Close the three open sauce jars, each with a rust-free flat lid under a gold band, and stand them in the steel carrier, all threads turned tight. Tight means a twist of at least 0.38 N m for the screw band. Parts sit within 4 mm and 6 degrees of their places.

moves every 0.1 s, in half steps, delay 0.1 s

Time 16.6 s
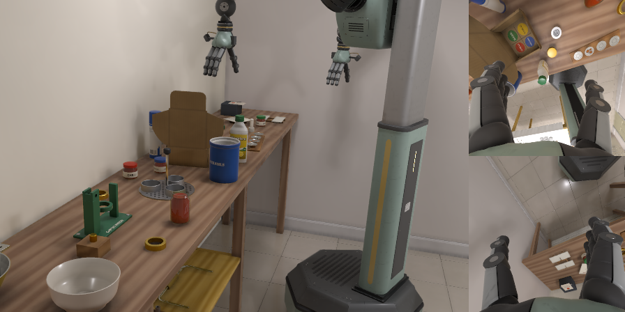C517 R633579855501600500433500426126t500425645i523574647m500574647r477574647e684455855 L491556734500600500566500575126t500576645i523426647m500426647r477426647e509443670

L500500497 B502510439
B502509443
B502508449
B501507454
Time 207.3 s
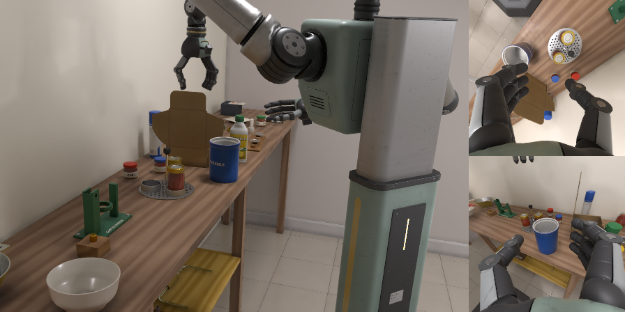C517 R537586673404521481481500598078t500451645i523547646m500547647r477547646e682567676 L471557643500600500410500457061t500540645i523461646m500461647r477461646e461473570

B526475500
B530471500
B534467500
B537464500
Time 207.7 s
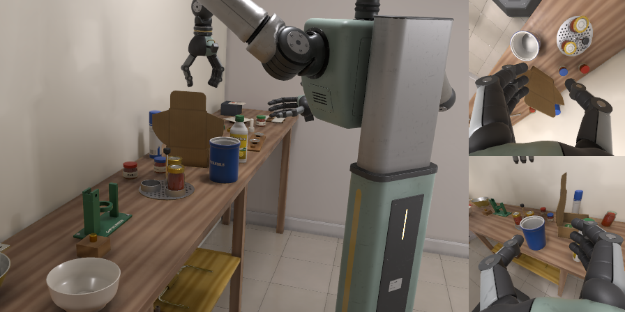C517 R541586690404521481481500598078t500451645i523547646m500547647r477547646e685567691 L476557660500600500410500457061t500540645i523461646m500461647r477461646e465473585

B540461500
B543458500
B546455501
B548453501
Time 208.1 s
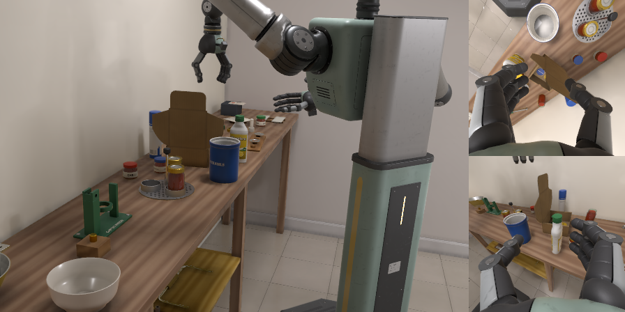C517 R548586714404521481480500598078t500451645i523547646m500547647r477547646e692567714 L482557684500600500410500457061t500540645i523461646m500461647r477461646e472473608

B549451500
B549451500
B551450500
B551451500
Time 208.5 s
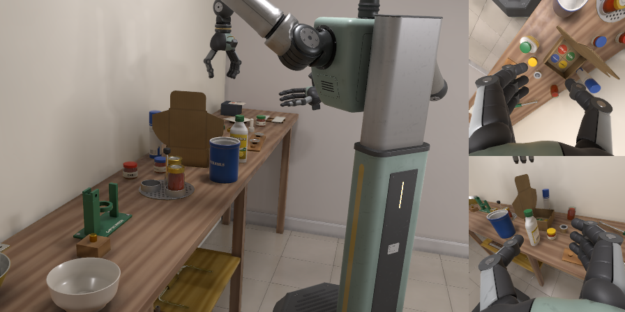C517 R556587744404521481480500598078t500451645i523547646m500547647r477547646e700567744 L491557714500600500410500457061t500540645i523461646m500461647r477461646e480473638

B551450500
B549451500
B547453500
B546456500
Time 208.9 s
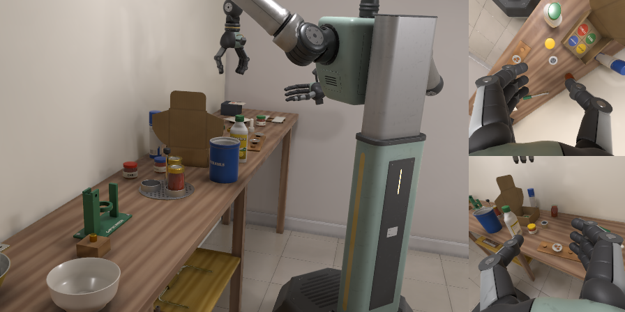C517 R564587775404521481480500598078t500451645i523547646m500547647r477547646e708567774 L499557745500600500410500457061t500540645i523461646m500461647r477461646e488473668

B544457500
B541460500
B538463501
B534467500
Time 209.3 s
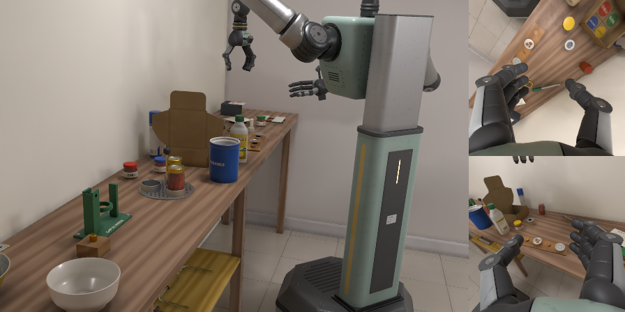C517 R571587800404521481480500598078t500451645i523547646m500547647r477547646e715567800 L506557770500600500410500457061t500540645i523461646m500461647r477461646e495473694

B530471500
B525475500
B521479500
B516484500
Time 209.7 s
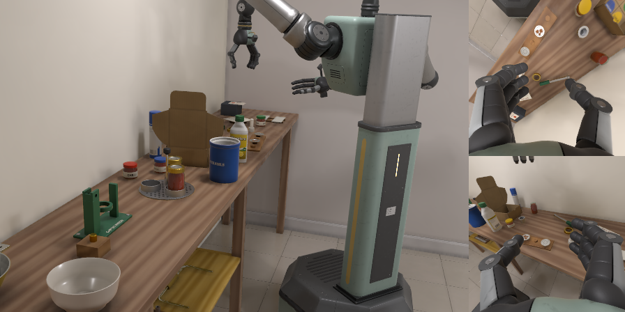C517 R576587818404521481480500598078t500451645i523547646m500547647r477547646e721567822 L511557788500600500410500457061t500540645i523461646m500461647r477461646e501473715

B512489500
B507494500
hold
hold
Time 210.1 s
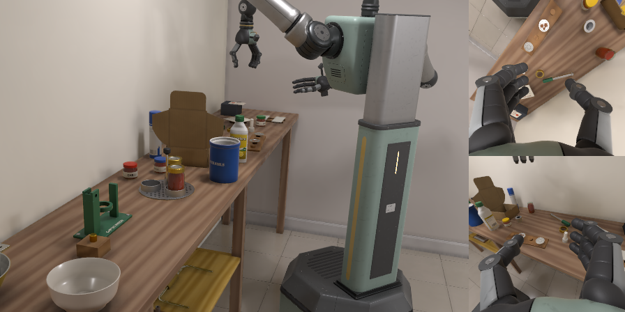C517 R577587823404521481480500598078t500451645i523547646m500547647r477547646e722567826 L512557793500600500410500457061t500540645i523461646m500461647r477461646e502473719

hold
hold
hold
L491508495
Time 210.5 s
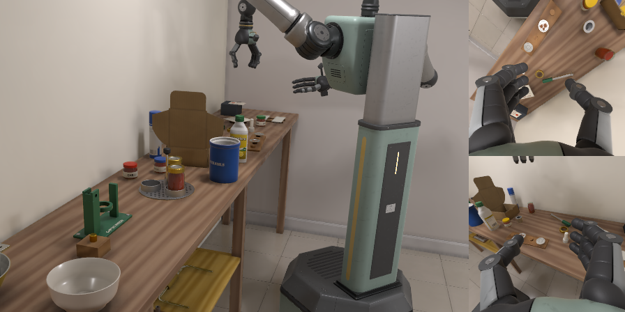C517 R577586822404521481480500598078t500451645i523547646m500547647r477547646e722567826 L512557792500600500410500457061t500540645i523461646m500461647r477461646e502473719

L476518485
L456532475
L437546467
L422558462
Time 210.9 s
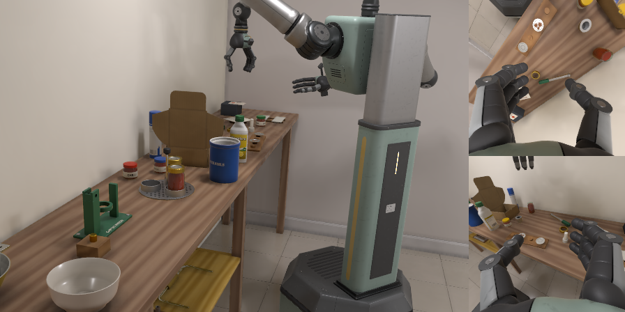C517 R577586823404521481480500598078t500451645i523547646m500547647r477547646e722567826 L504562789500600500410500457061t500540645i523461646m500461647r477461646e499476717

L415564459e477538471
L415566456
L416564457e475550474
L416564457e472560477
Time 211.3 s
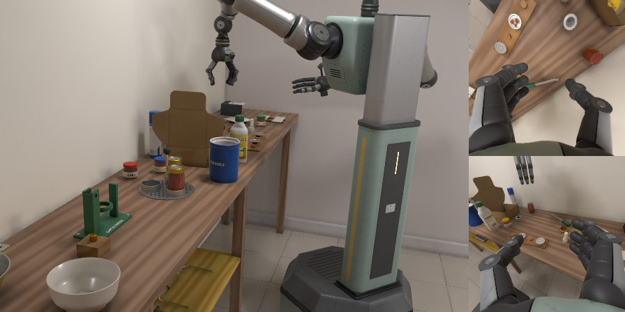C517 R577587823404521481480500598078t500451645i523547646m500547647r477547646e722567826 L486577780501600500410501457061t500540645i523461646m500461647r477461646e494485710

L415564459e475564480
L415564459e480562484
L415564459e482562490
L418564459e485556493
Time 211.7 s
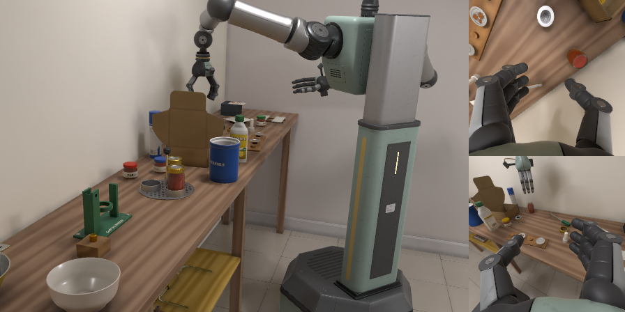C517 R577587822404521481480500598078t500451645i523547646m500547647r477547646e722567826 L466591771501600500410501457061t500540645i523461646m500461647r477461646e488499704

L420564458e489548501
L431562467e491544508
L446558474e492542509
L468544482e495530509
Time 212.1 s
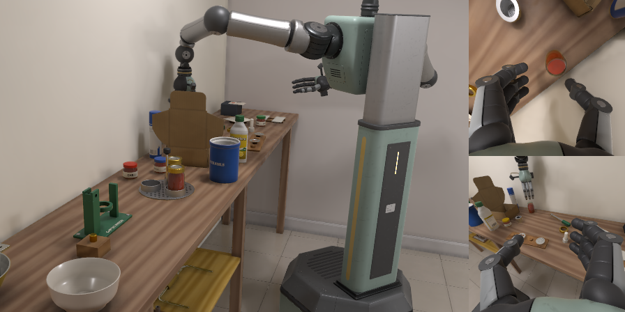C517 R577586822404521481480500598078t500451645i523547646m500547647r477547646e722567826 L449606763501600500410501457061t500540645i523461646m500461647r477461646e485510704

L486530491
L497512497
hold
hold
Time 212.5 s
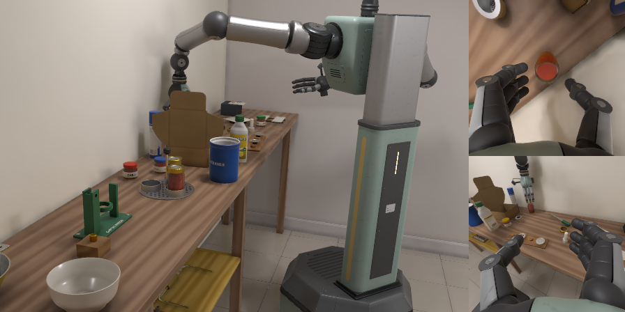C517 R577587822404521481480500598078t500451645i523547646m500547647r477547646e722567826 L445612762500600500410500457061t500540645i523461646m500461647r477461646e485514705

hold
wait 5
L504502498
L505510497
L505518497
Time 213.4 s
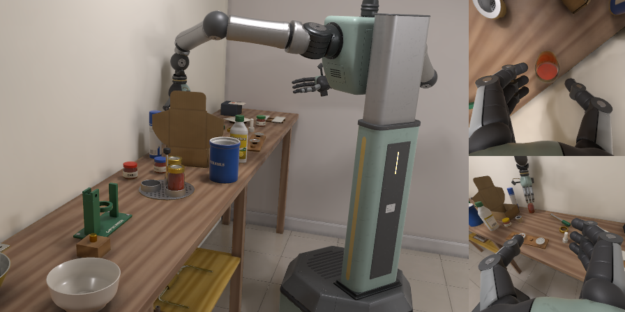C517 R577587822404521481480500598078t500451645i523547646m500547647r477547646e722567826 L446612762500600500410500457061t500540645i523461646m500461647r477461646e485514705

L505522497
L504520498e498516509
L504518498e499516504
L501514498e499510504
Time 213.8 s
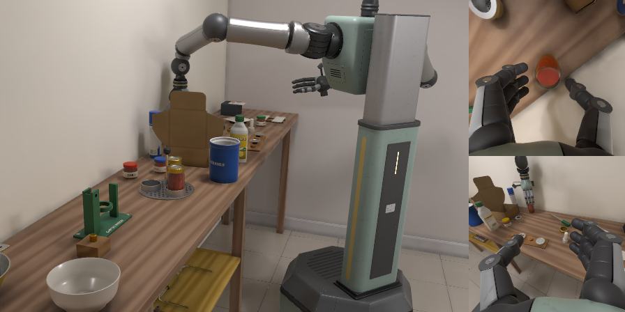C517 R577586822404521481480500598078t500451645i523547646m500547647r477547646e722568826 L446618761500600500410500457061t500540645i523461646m500461647r477461646e484517705

L501506498e499508507
hold
hold
L503498500
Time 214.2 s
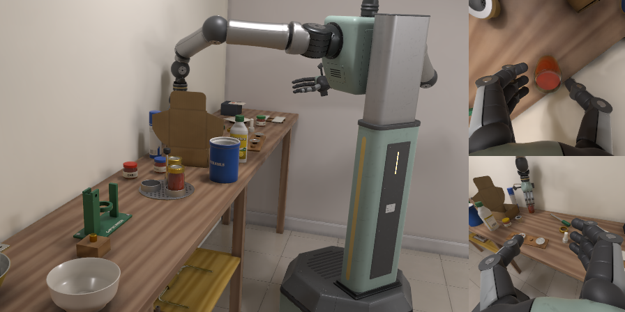C517 R577586822404521481480500598078t500451645i523547646m500547647r477547646e722567826 L446620761500600500410500457061t500540645i523461646m500461647r477461646e484518705

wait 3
Lt500496500i500503500m500504499r500503500
Lt500493500i500507500m500507499r500507500
Lt500490500i500510500m500510500r500510500
Lt500488500i500511500m500511500r500511500
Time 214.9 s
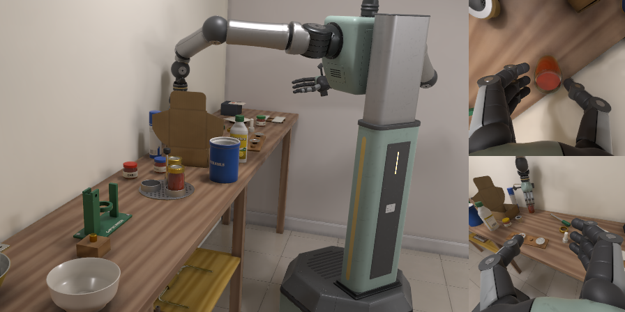C517 R577587822404521481480500598078t500451645i523547646m500547647r477547646e722567826 L446620761500600500410500457053t500536645i523465646m500466646r477465646e484518705

Lt500488500i500512500m500511500r500512500
Lt500502500i500512500m500504500r500512500
Lt500490497i500503499m500506498r500503499
Lt500478492i500505497m500512496r500505497
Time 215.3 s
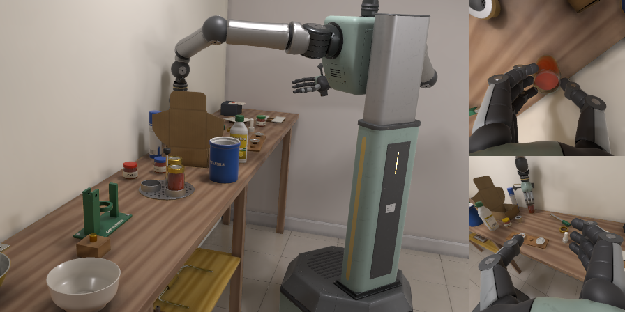C517 R577587822404521481480500598078t500451645i523547646m500547647r477547646e722567826 L446620761500600500410500457042t500531645i523479646m500471647r477479646e484518705

Lt500468487i500509496m500517495r500509496
Lm500520495
L503494500t500472488i500511496m500525493r500513496
L501492498t500473489i500512497m500526493
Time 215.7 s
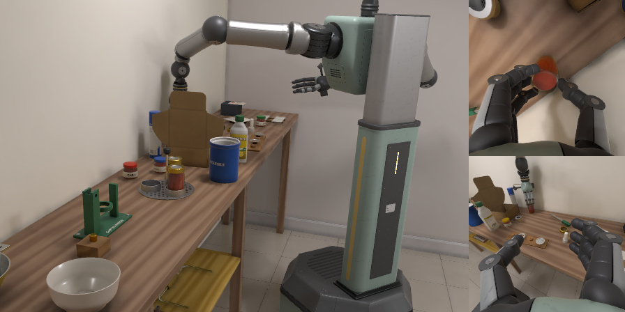C517 R577587822404521481480500598078t500451645i523547646m500547647r477547646e722567826 L446620761500600500410500457039t500525643i523480645m500468647r477479645e484518705

L500488500
L502482501
L503482500
L503486500
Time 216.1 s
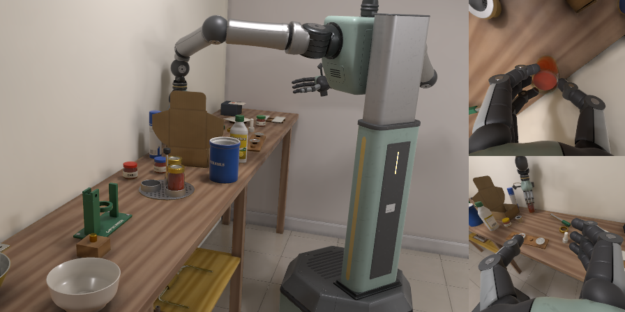C517 R577587822404521481480500598078t500451645i523547646m500547647r477547646e722567826 L446618761500600500410500457039t500525643i523480645m500469647r477480645e484518705

L503488500
hold
L503492500
hold
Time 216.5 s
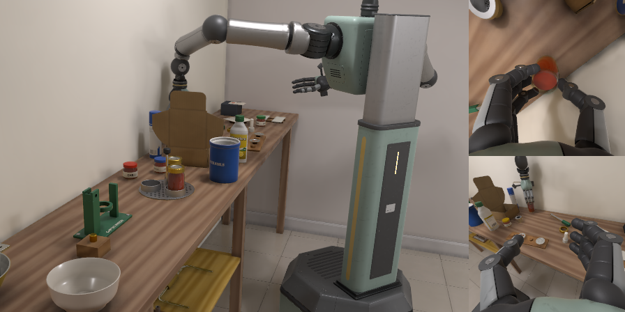C517 R577587822404521481480500598078t500451645i523547646m500547647r477547646e722567826 L446617761500600500410500457039t500525643i523480645m500469647r477480645e484518704

hold
hold
L501480498
L503462500
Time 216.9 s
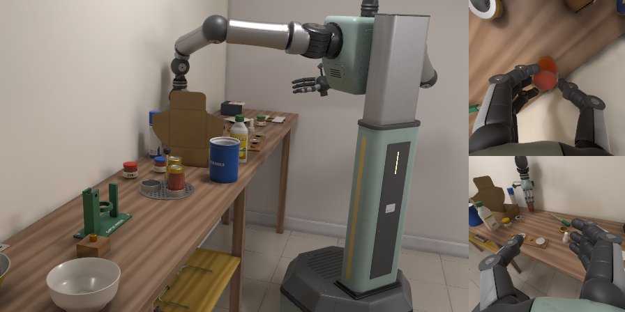C517 R577587822404521481480500598078t500451645i523547646m500547647r477547646e722567826 L446616761500600500410500457039t500525644i523480645m500469647r477480645e484517704

L513442506500506500500
L528430510500512500500
L551432523500522500500
L572442535500532500500
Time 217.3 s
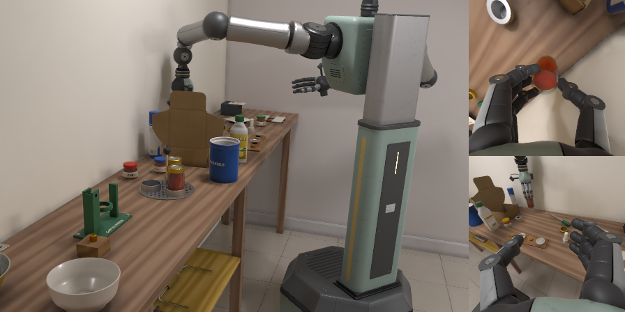C517 R577587822404521481480500598078t500451645i523547646m500547647r477547646e722567826 L450604763500600500407500463039t500525644i523480645m500469647r477480645e485514702

L590456545500540500500e502476517
L600464551498544499500
L605468552498546499500e502474535
L605470552500548500500e506464541
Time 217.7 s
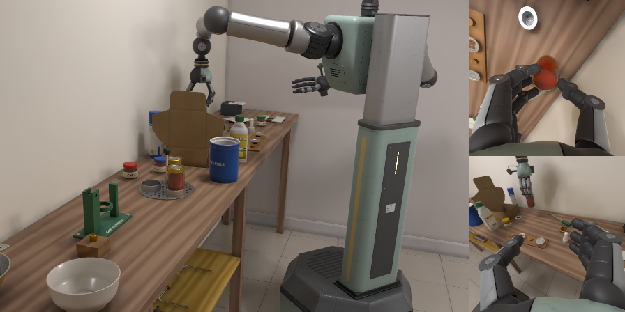C517 R577587822404521481480500598078t500451645i523547646m500547647r477547646e722567826 L470596774500600500400500493039t500525644i523480645m500469647r477480645e485510704

L603470551500548500500e508460548
L605468552501548498500e510464554
L606468553500548497500e516454562
L605468552500548497500e523448570
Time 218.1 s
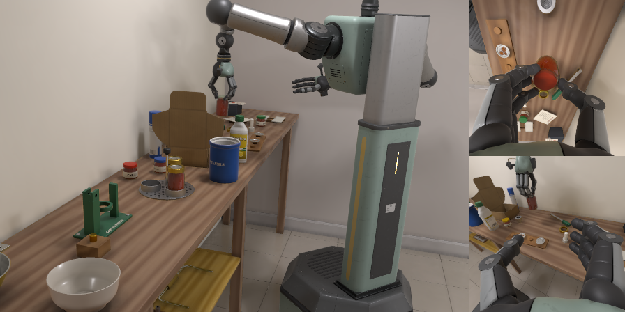C517 R577587822404521481480500598078t500451645i523547646m500547647r477547646e722567826 L492590785500600500404500530039t500525644i523480645m500469647r477480645e487502713

L603468551500546500500e524456569
L603470551501546498500e526466570
L603470551501546498500t500473490i500512495m500526492r500511497e530468574
L602468552501546498500e538468577
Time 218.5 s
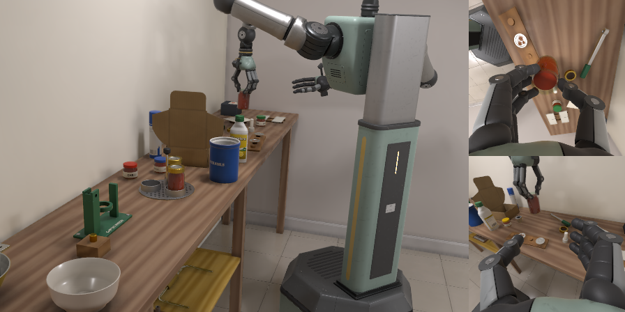C517 R577587823404521481480500598078t500451645i523547646m500547647r477547646e722567826 L515584797500600500421500562039t500525644i523480645m500469647r477480645e492492728

L600470551500548500500e543468577
L603470551500548500500e549470579
L603468551501546498500e555472576
L600470551500546497500e560474572
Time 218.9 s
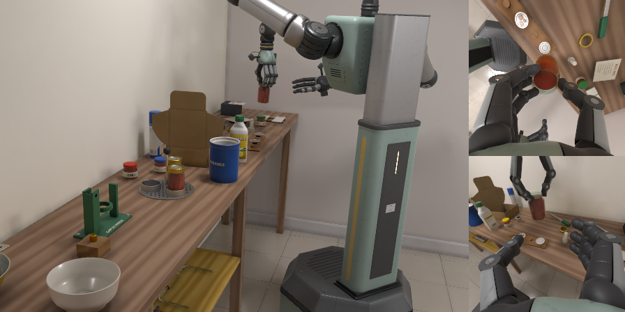C517 R577586823404521481480500598078t500451645i523547646m500547647r477547646e722567826 L538578809499600500449500586039t500526644i523481645m500469647r477480645e502485745

L597472546501542498500e564478567
L592476539501534498500e560484559
L584482530501522498500e555490553
L575490522500512500500e549494545
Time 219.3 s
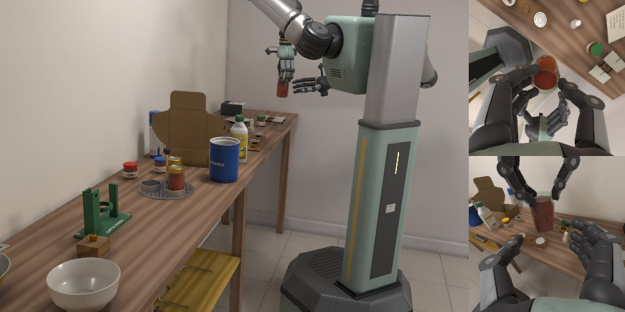C517 R577587823404521481480500598078t500451645i523547646m500547647r477547646e722567826 L559573819500600500476500597039t500526644i523481645m500469647r477480645e515480760

L564494513e542498537
L555496509e534500528
L537496505
L524496502
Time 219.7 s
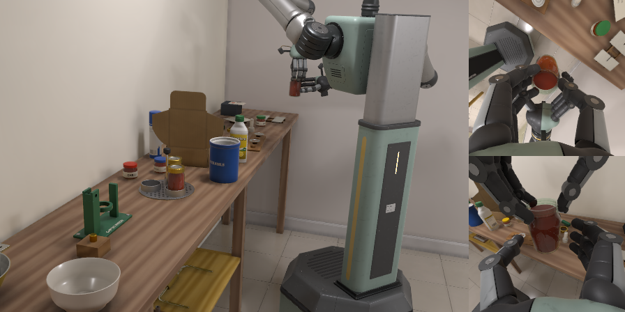C517 R577587823404521481480500598078t500451645i523547646m500547647r477547646e722567826 L573572822500600499479501598039t500526644i523481645m500469647r477480645e525479768

L511496499501500498500
hold
hold
hold
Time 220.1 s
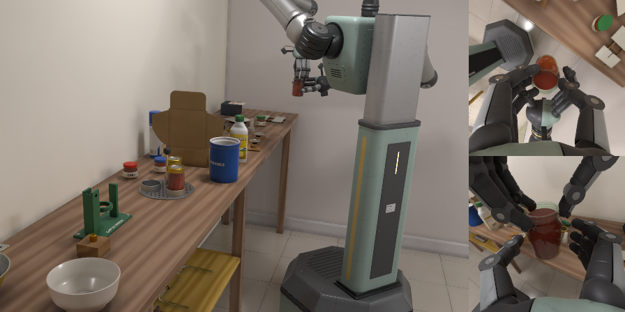C517 R577587823404521481480500598078t500451645i523547646m500547647r477547646e722567826 L575572823500600500479500598039t500526644i523481645m500469647r477480645e527479770

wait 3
L495498496
hold
L497498495
hold
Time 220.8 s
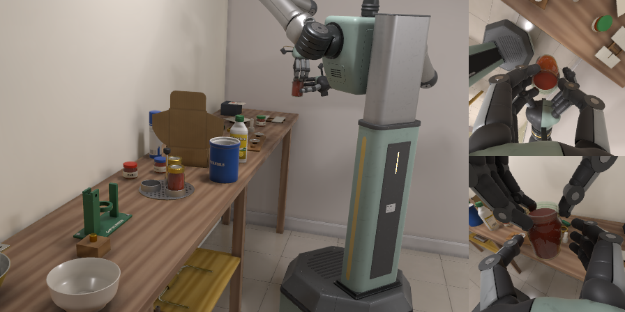C517 R577587823404521481480500598078t500451645i523547646m500547647r477547646e722567826 L575572823500600500479500598039t500526644i523481645m500469647r477480645e527479769

hold
Rt500502500i500498500m500499500r500498500 L501496498
Rt500506500i500495500m500495500r500495500
Ri500495500r500495500 L500494500498500499500
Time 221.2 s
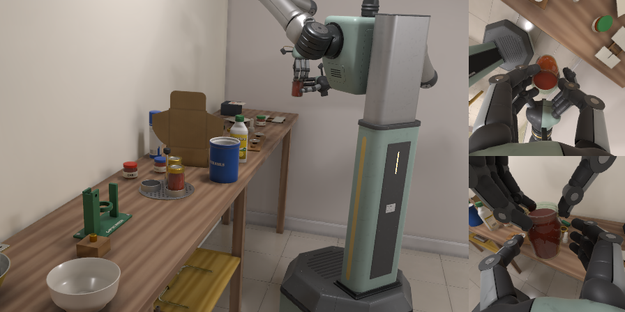C517 R577587823404521481480500598078t500451645i523547646m500547647r477547646e722567826 L575573823500600500479500598039t500526644i523481645m500469647r477480645e526479769

Rt500504500i500495500m500495500r500495500 L500494500
Ri500495500m500495500r500495500 L501496498498500499500
Rt500504500 L501496498
Rt500501500i500499500m500499500r500499500
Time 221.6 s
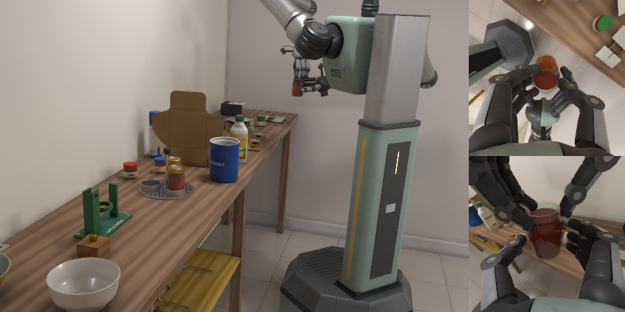C517 R577587823404521481480500598068t500456645i523541646m500541647r477541646e722567826 L575572823501600499479502598039t500526644i523481645m500469647r477480645e527479770

Rt500507499i500497500m500497500r500497500
Rt500501500i500499500m500499500r500499500
Rt500504500i500495500m500495500r500495500
Rt500506500i500493500m500493500r500493500
Rt500509500i500490500m500490500r500490500
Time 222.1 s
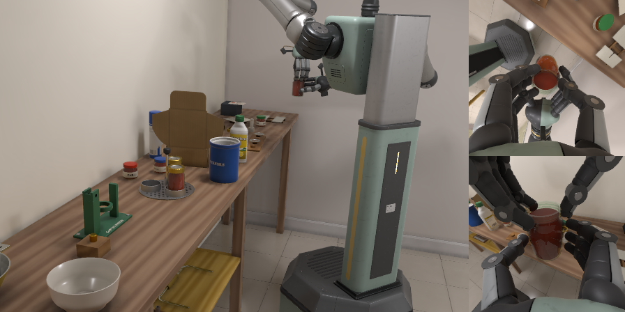C517 R577587823404521481480500598060t500460645i523538646m500538647r477537646e722567826 L575572823501600498479502598039t500526644i523481645m500469647r477480645e527479770

Rt500511500i500489500m500489500r500489500
Rt500502500i500499500m500499500r500499500
Rt500514497i500496499m500494499r500495499
Rt500526492i500490497m500488497r500489497 L500496497500500500500
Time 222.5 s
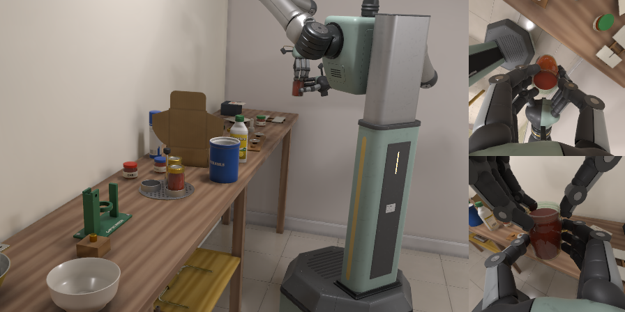C517 R577587823404521481480500598050t500464646i523530647m500531647r477531647e722567826 L575572823501600498479502598039t500526644i523481645m500469647r477480645e527479770

Rt500533488i500485496m500483495r500483495
hold
Rt500533488i500483496m500481495r500481495
hold
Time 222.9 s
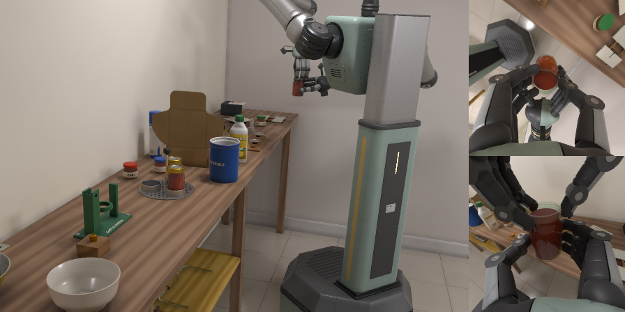C517 R577587823404521481480500598047t500466645i523530646m500531647r477531646e722567826 L575572823501600498479502598039t500526644i523481645m500469647r477480645e527479770

hold
hold
Li500510496m500526491r500510497
R498498496
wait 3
L500498497t500485496i500505499m500514497r500505499
Lt500501500i500501500m500501500r500501500
Li500499500m500499500r500499500
hold
Lt500500499i500499500m500499500r500499500
Li500499500
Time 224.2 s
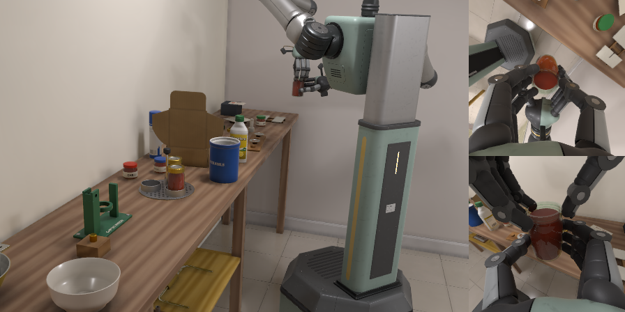C517 R577587823404521481480500598047t500466645i523530646m500531647r477531646e722568826 L575572823501600498479502598044t500529645i523479645m500467647r477478646e527479770

Lt500504500i500495500m500496500r500495500
Lt500509500i500486500m500492499r500486499
Li500484501m500493500r500485500
Lt500505501i500490501m500497500r500491501
Li500497501m500501500r500497501
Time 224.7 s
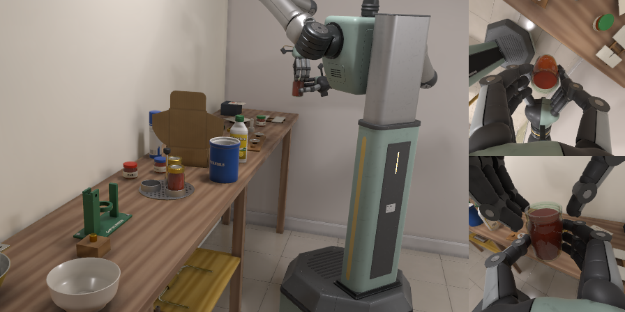C517 R577587822404521481480500598047t500466645i523530646m500531647r477531646e722568826 L575572823501600498479502598057t500536644i523466646m500461647r477465646e527479770

Lm500502500r500501500
L500496497t500504500i500497500m500498500r500497500
L500488497m500498500
L500478497m500499500e508482494
L498468496m500501500e516468487
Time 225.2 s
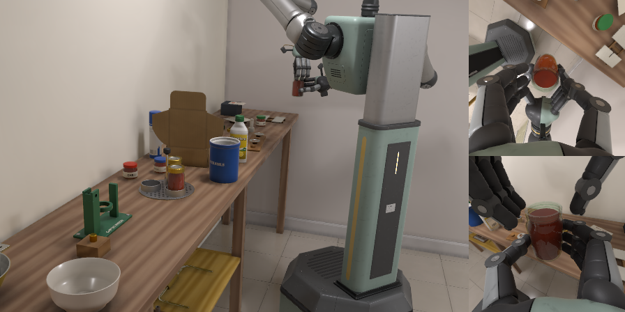C517 R577587823404521481480500598047t500466645i523530646m500531647r477531646e722568826 L575571823501600498479502598061t500539645i523462647m500460647r477462647e527479770

L499466494e517468485
L501474496e512480492
L498484499
hold
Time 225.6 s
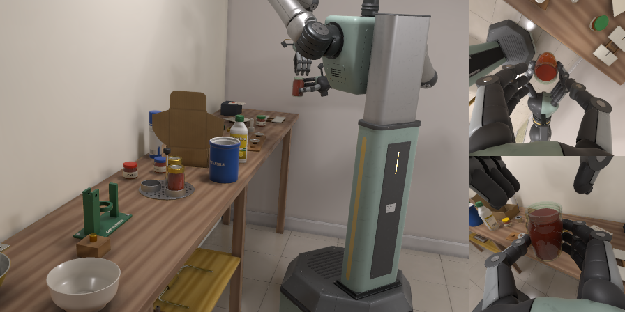C517 R577587822404521481480500598047t500466645i523530646m500531647r477531646e722567826 L575565823501600498479502598062t500540645i523461646m500461647r477461647e530473767

hold
hold
L501498496
hold
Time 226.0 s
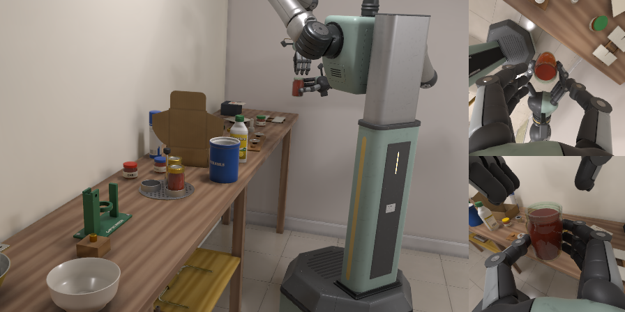C517 R577587822404521481480500598047t500466645i523530646m500531647r477531646e722567826 L575564823501600498479502598062t500540645i523461646m500461647r477461647e530472766

Li500499500r500499500
Lt500506502i500491501m500495501r500491501
Lt500513503i500473501m500484502r500474501
Lt500527502i500457495m500473501r500457495
Lt500531499i500454487m500472499r500454487
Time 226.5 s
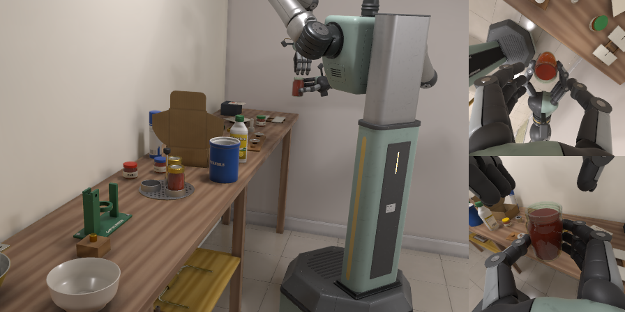C517 R577587822404521481480500598047t500466645i523530646m500531647r477531646e722567826 L575564823501600498479502598080t500548647i523444648m500451649r477444649e530472766

Lt500522497i500466485m500480497r500466485
Lt500513497i500483490m500490498
Lt500505498i500490492r500489492
Li500493494m500499500r500493494
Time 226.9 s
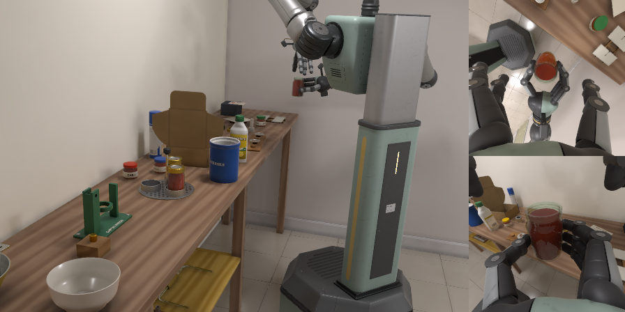C517 R577587822404521481480500598047t500466645i523530646m500531647r477531646e722567826 L575564823501600498479502598126t500573646i523405635m500427647r477405635e530472766

L498498496t500499499m500502500
L494504495500498500500t500495499m500506500
L489510491500496500500t500492500m500509500
L482520488500494500500t500490500m500510500
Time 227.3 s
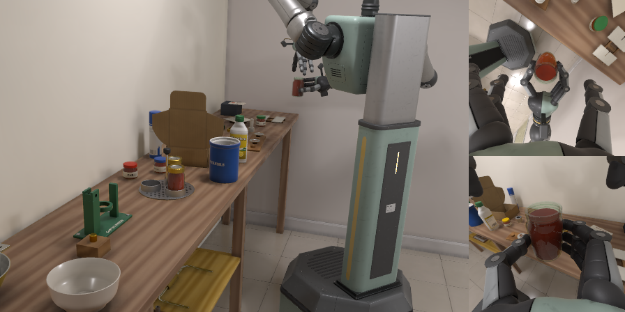C517 R577587822404521481480500598047t500466645i523530646m500531647r477531646e722567826 L575565823501600498478502598126t500573645i523398629m500429647r477398630e530472766

L476528485500492500500t500490500i500499500m500510500
L470534483500490500500t500491500m500510500
L465538479500488500500t500493500m500511500
L465540479502488501500t500494500m500511500
